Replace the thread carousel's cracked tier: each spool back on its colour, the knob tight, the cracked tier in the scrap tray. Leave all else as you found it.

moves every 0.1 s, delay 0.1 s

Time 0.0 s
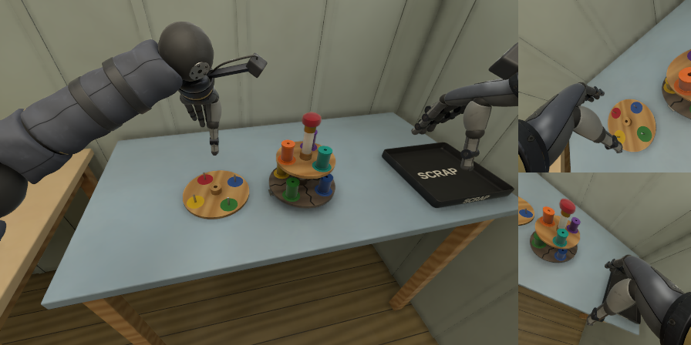C540 R581554341500600500482500598096t515488623i521606624m504606625r487607622l472604602e628516249 L471564364500600500518500402096t515512623i521394624m504394625r487393622l472396602e411544300 E491540

hold
R500498500 L500498500
R500493500e500494500 L500493500e500494500
R500487500e500487500 L500487500e500487500
R500481499e500481500 L500481499e500481500
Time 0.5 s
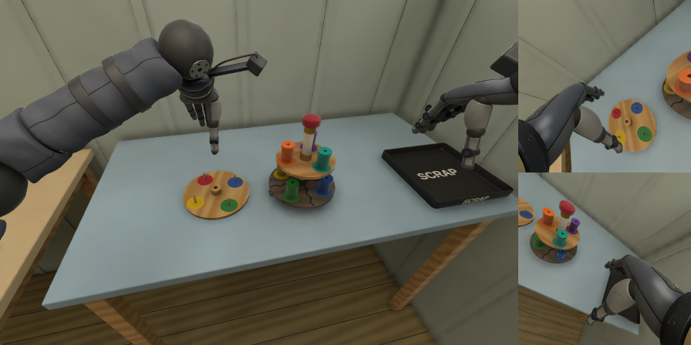C540 R581554341500600500482500598096t515488623i521606624m504606625r487607622l472604602e628516249 L471563364500600500518500402096t515512623i521394624m504394625r487393622l472396602e411543299 E491540

R500477499e500478500 L500477499e500478500
R500473500e499476500 L500473500e501475500
R500476500e499478500 L500476500e501477500
R500479500e500480500 L500479500e500480500
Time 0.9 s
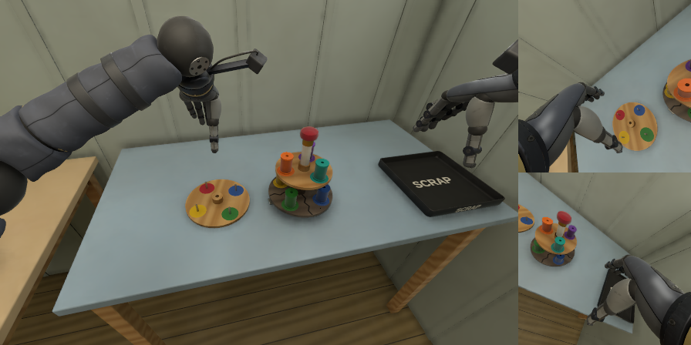C540 R582553341500600500482500598096t515488623i521606624m504606625r487607622l472604602e627515249 L471562364500600500518500402096t515512623i521394624m504394625r487393622l472396602e411543300 E491540

R499480500e500480500 L499480500e500480500
R499480500e500480500 L499480500e500481500
R500482499e500481500 L500482500e500481500
R500481500e500481500 L500481500e500481500
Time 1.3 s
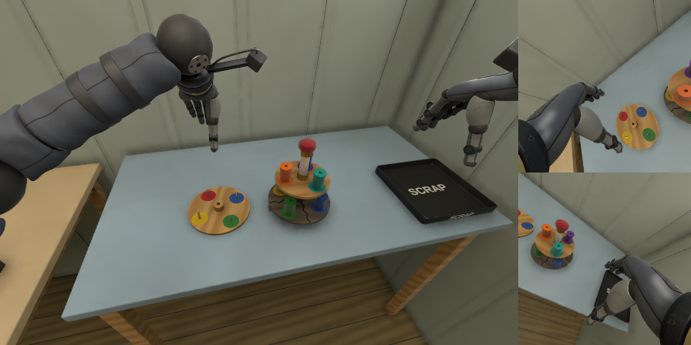C540 R582553341500600500482500598096t515488623i521606624m504606625r487607622l472604602e627515249 L471562364500600500518500402096t515512623i521394624m504394625r487393622l472396602e411543300 E491540

R500481500e500481500 L500481500e500481500
R500481500e500481500 L500481500e500481500
R500481500e500481500 L500481499e500481500
R500482500e500481500 L500482499e500482500
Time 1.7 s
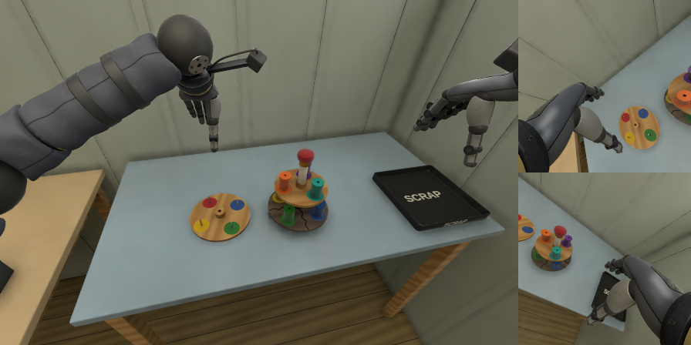C540 R582553341500600500482500598096t515488623i521606624m504606625r487607622l472604602e627515249 L471562364500600500518500402096t515512623i521394624m504394625r487393622l472396602e411543300 E491540

R500481499e500481500 L500481500e500481500
R499480499e500481500 L500480500e500480500
R499481500e500481500 L500481500e500481500
R500486500e501483500 L499486500e499484500
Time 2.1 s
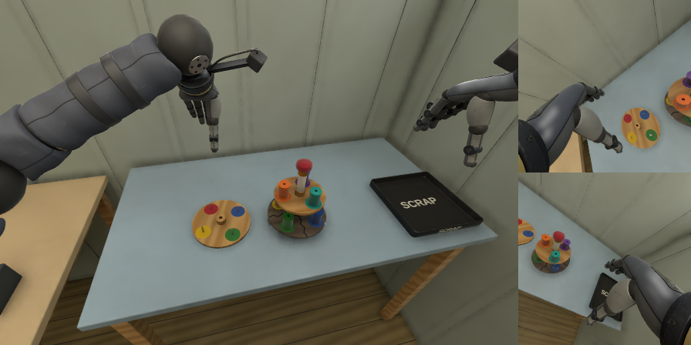C540 R581553341500600500482500598096t515488623i521606624m504606625r487607622l472604602e627515249 L471562364500600500518500402096t515512623i521394624m504394625r487393622l472396602e411543300 E491540

R500492500e502488500 L499492500e498489500
L500498500
hold
hold
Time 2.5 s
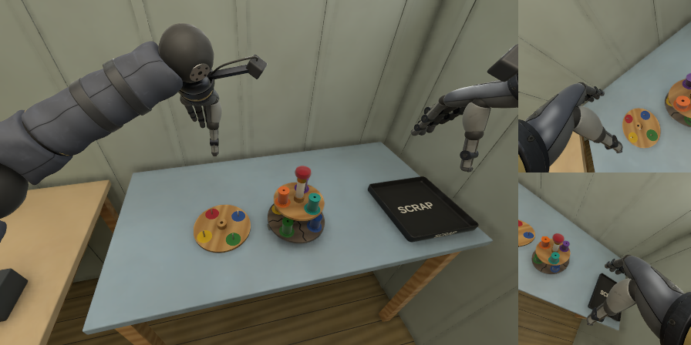C540 R581555341500600500482500598096t515488623i521606624m504606625r487607622l472604602e628516249 L471565364500600500518500402096t515512623i521394624m504394625r487393622l472396602e411544300 E491540

hold
hold
B500500497
B500500487
B500500472
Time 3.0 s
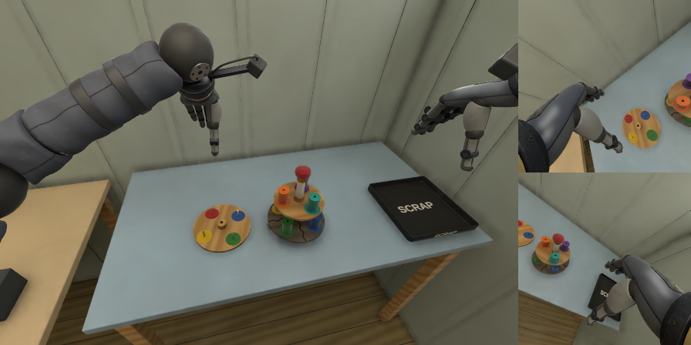C540 R581555341500600500482500598096t515488623i521606624m504606625r487607622l472604602e628516249 L471564364500600500518500402096t515512623i521394624m504394625r487393622l472396602e411544300 E491540

R502500499 L502499500 B500500457
B500500445
R503500499 L503499499 B500500436
B500500430
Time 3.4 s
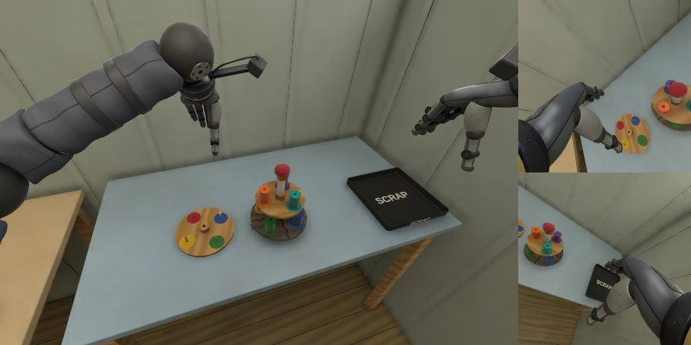C540 R582555341500600500482500598096t515488623i521606624m504606625r487607622l472604602e629516245 L472564364500600500518500402096t515512623i521394624m504394625r487393622l472396602e413544302 E491540

R500499499 B500500426
B500500425
B500500428
B500500434
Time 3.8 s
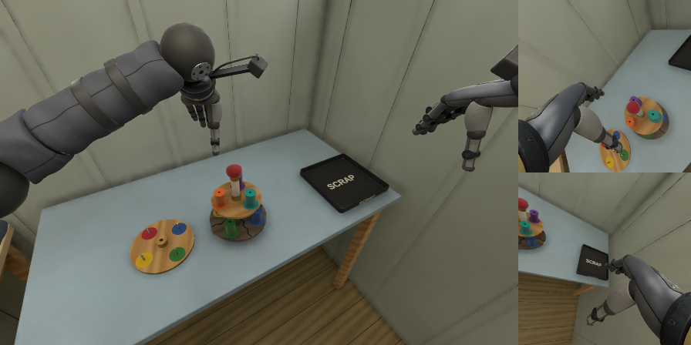C540 R582555341500600500482500598096t515488623i521606624m504606625r487607622l472604602e629516245 L472564364500600500518500402096t515512623i521394624m504394625r487393622l472396602e413544302 E491540

B500500442
B500500452
B500500466
R498499500 L498500500 B500500480
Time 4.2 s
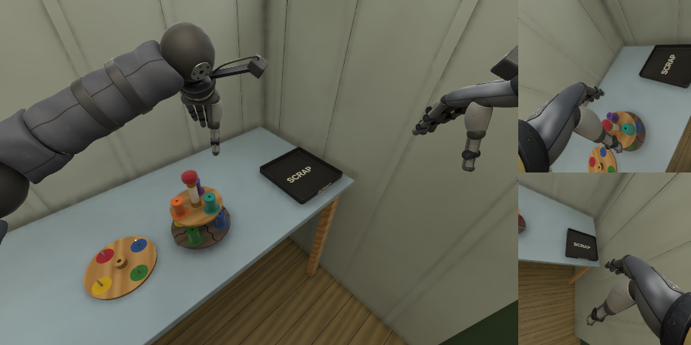C540 R582555341500600500482500598096t515488623i521606624m504606625r487607622l472604602e628516247 L472564364500600500518500402096t515512623i521394624m504394625r487393622l472396602e412544301 E491540

R498500501 B502500493
R497500501 L497500500 B512500500
B528500502
B543500501
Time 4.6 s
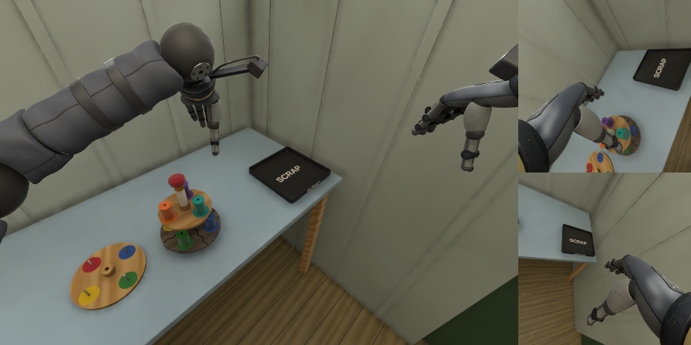C540 R581554341500600501482499598096t515488623i521606624m504606625r487607622l472604602e627516253 L471563364500600501518501402096t515512623i521394624m504394625r487393622l472396602e410544303 E491540

B552500501
B556500501
R500500501 B554500501
B546500500
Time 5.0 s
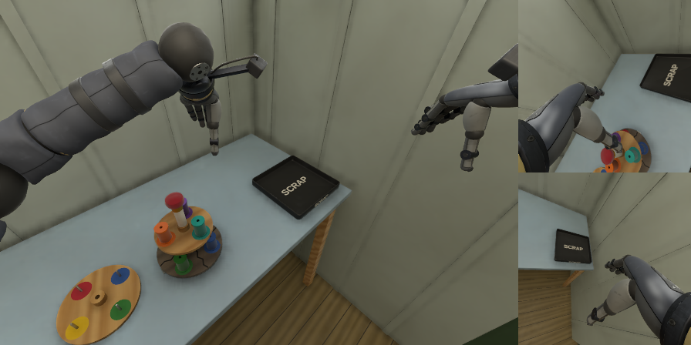C540 R581555341500600500482500598096t515488623i521606624m504606625r487607622l472604602e627516251 L471565364500600500518500402096t515512623i521394624m504394625r487393622l472396602e410544301 E491540

B533500500
B517500500
B504500507
B499500521
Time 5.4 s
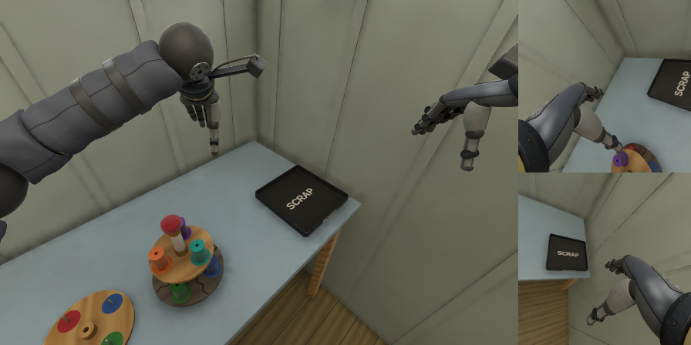C541 R581555341500600499482501598096t515488623i521606624m504606625r487607622l472604602e628516248 L471565364500600499518499402096t515512623i521394624m504394625r487393622l472396602e411544298 E491540

R499498496 L499497495 B499500540
L496500500 B499500554
R496501505 L495503504 B500500562
B500500561
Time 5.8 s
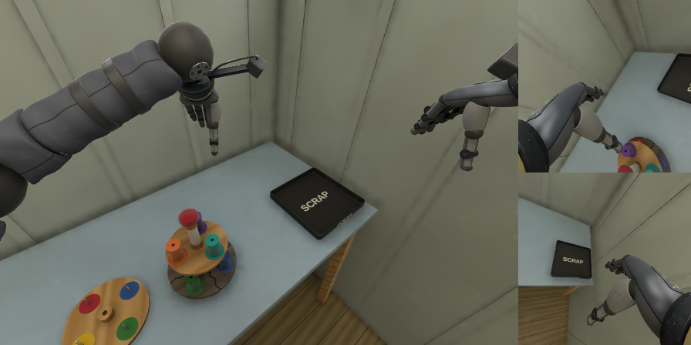C540 R581555341500600500482500598096t515488623i521606624m504606625r487607622l472604602e627516252 L471564364500600500518500402096t515512623i521394624m504394625r487393622l472396602e408544297 E491540

B500500553
B500500538
B500500519
R502500499 L503500500
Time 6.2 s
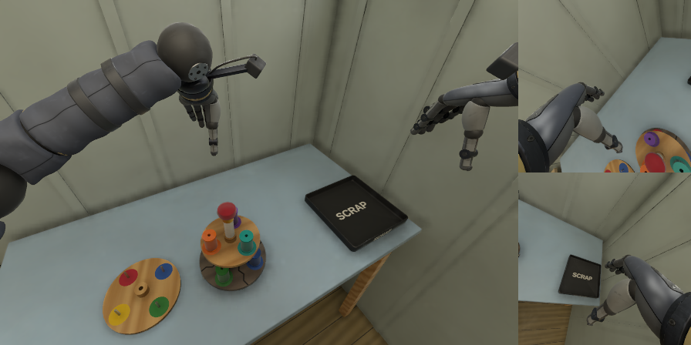C540 R581554341500600500482500598096t515488623i521606624m504606625r487607622l472604602e628516250 L471564364500600500518500402096t515512623i521394624m504394625r487393622l472396602e411544300 E491540

R503501500
hold
L500499500
hold
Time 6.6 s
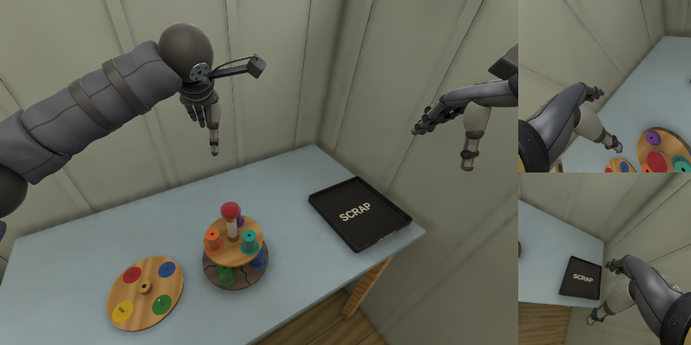C540 R582555341500600500482500598096t515488623i521606624m504606625r487607622l472604602e628516249 L471564364500600500518500402096t515512623i521394624m504394625r487393622l472396602e410544300 E491540

hold
hold
hold
E503503
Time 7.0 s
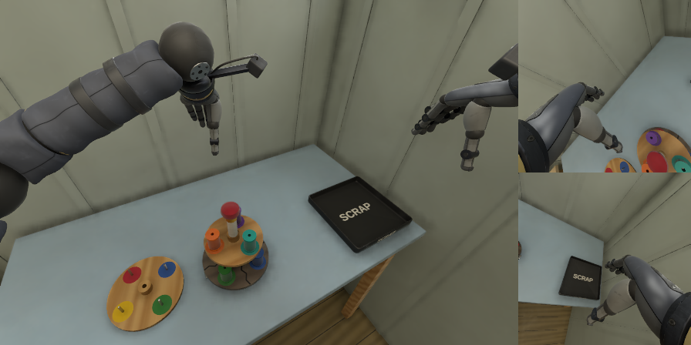C540 R582555341500600500482500598096t515488623i521606624m504606625r487607622l472604602e628516249 L471564364500600500518500402096t515512623i521394624m504394625r487393622l472396602e411544300 E491540

E517514
E534528
E541534
E531526
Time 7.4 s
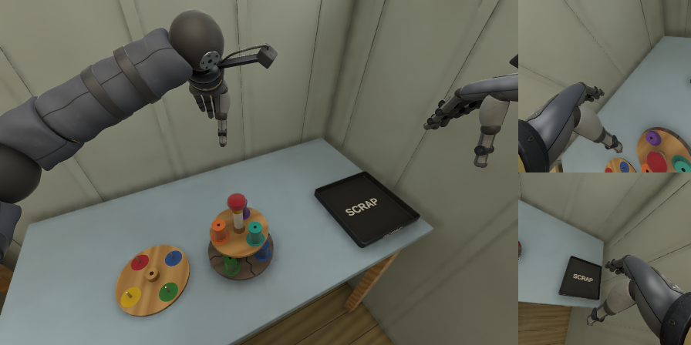C545 R593553333500600500493500600096t515488623i521606624m504606625r487607622l472604602e629514237 L486562367500600500507500400096t515512623i521394624m504394625r487393622l472396602e419542310 E497545

hold
hold
hold
hold
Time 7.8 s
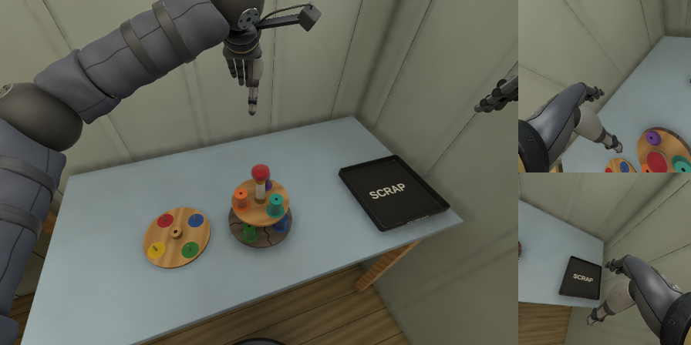C548 R599552328500600500499500600096t515488623i521606624m504606625r487607622l472604602e629513230 L494561369500600500501500400096t515512623i521394624m504394625r487393622l472396602e424541315 E500548

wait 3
Lr500502501
Li501500500m501500500r500525500l501510505
Li502500500m502500500r501555484l504540505
Li502500500r502559458l507562483
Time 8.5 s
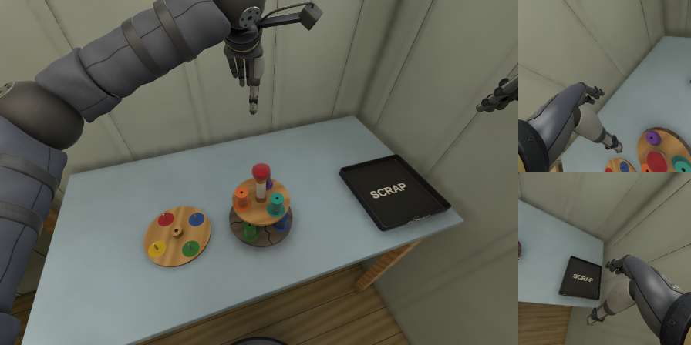C548 R599552328500600500499500600096t515488623i521606624m504606625r487607622l472604602e629513230 L494561369500600500501500400096t515512623i522395624m505394625r488437614l475424610e424541315 E500548

Lr502537446l506551456
Lr501512463l503523457
Lr501501485l500502474
Lr500499497l500500494
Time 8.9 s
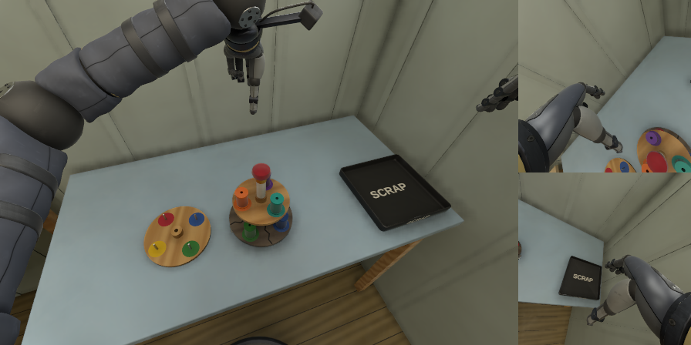C548 R599552328500600500499500600096t515488623i521606624m504606625r487607622l472604602e629513230 L494561369500600500501500400096t515512623i523394624m506394625r490460568l479462563e424541315 E500548

Lr500500498l501500498
R501502500 Lr500500499l501500498
R504506500500500501500 Ll501500498
R508513501500500502500e509520501 Ll500500499
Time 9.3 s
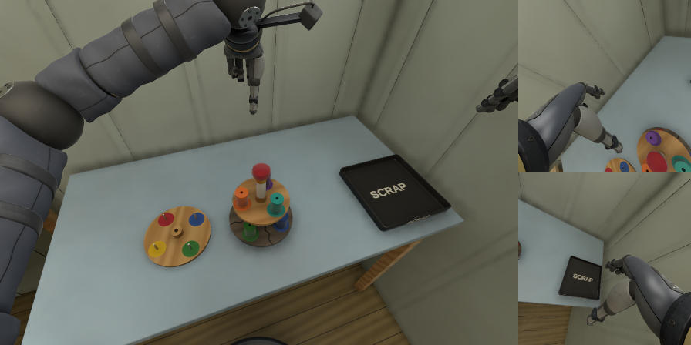C548 R600553328499600500499500600096t515488623i521606624m504606625r487607622l472604602e630514229 L494561369500600500501500400096t515512623i523394624m506394625r490460566l479462560e424541315 E500548

R510520502500500503500e512531503 Ll500499499
R508527505500500504500e513538507
R504532508500498504500e512542511
R496535512499496503500e511547519
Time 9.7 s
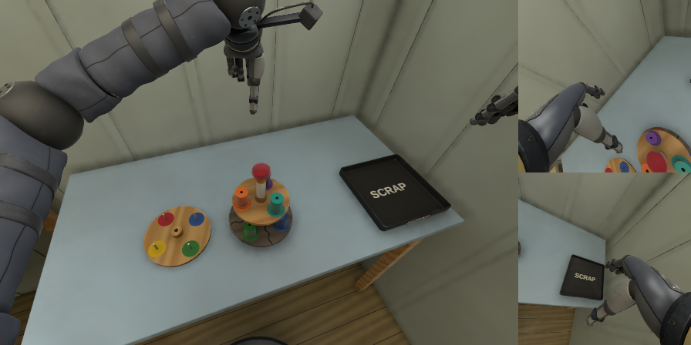C548 R602564330494600500498500600096t515488623i521606624m504606625r487607622l472604602e635530232 L494561369500600500501500400096t515512623i523394624m506394625r490460566l479461559e423541315 E500548

R486537515499494502500e509550525
R476537519499492501500
R468533522500490500500e499544538
R463529522500489498500e495535540
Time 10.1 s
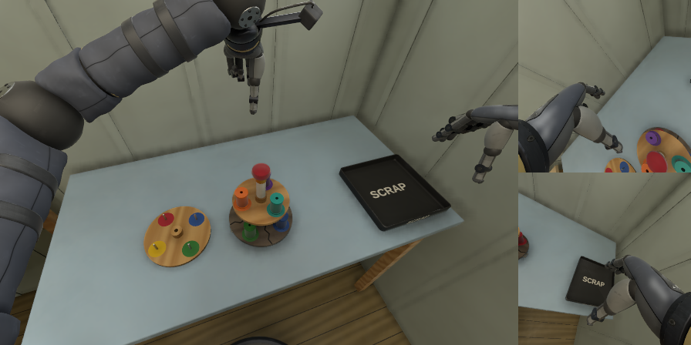C548 R591581339492600498484501599096t515488623i521606624m504606625r487607622l472604602e637551245 L494562369500600500501500400096t515512623i523394624m506394625r490460566l479461559e423542315 E500548

R459521521501488497500e492528539
R459515519502488496500e489522539
R463511516502490496500e489517533
R470507512502492496500e490510527
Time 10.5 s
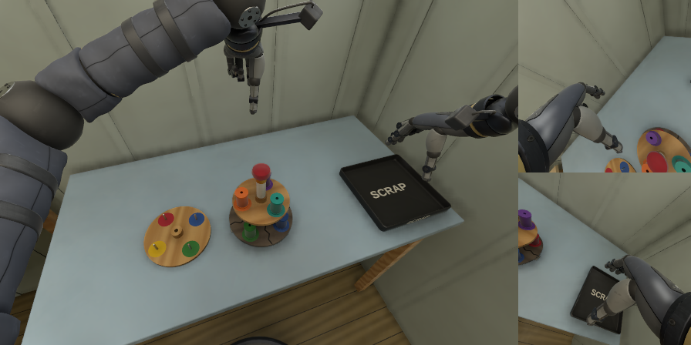C548 R577587346497600499470501595096t515488623i521606624m504606625r487607622l472604602e632561262 L494561369500600500501500400096t515512623i523394624m506394625r490460566l479461559e424541315 E500548

R479503507502494497500e493505518
R490501503
hold
R500500500
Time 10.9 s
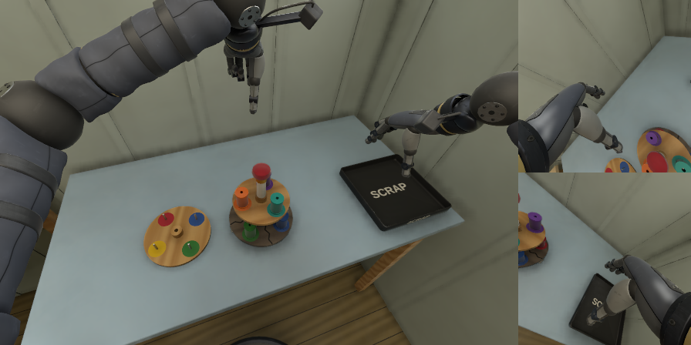C548 R571587348500600500465500594096t515488623i521606624m504606625r487607622l472604602e630562267 L494561369500600500501500400096t515512623i523394624m506394625r490460566l479461559e424541315 E500548

hold
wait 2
Ri501500500r500495501
Rm501500500r500472499l501485506
Ri502500500m502500500r501440477l505454502
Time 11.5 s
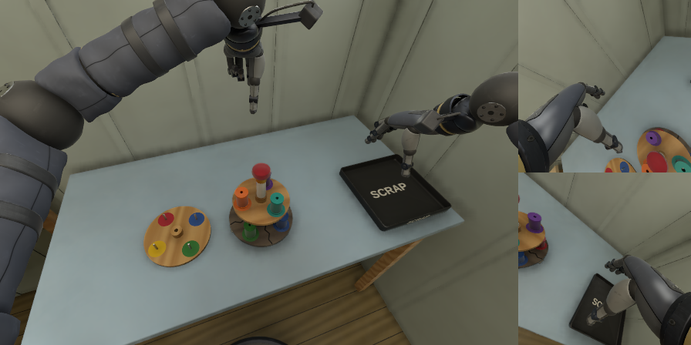C548 R571587348500600500465500594096t515488623i522605624m504606625r487603622l472604603e630562267 L494561369500600500501500400096t515512623i523394624m506394625r490460566l479461559e424541315 E500548

Rr502442452l507437477
Rr505468448l506454454
Rr502494469l504483460
Rr500500489l501499481
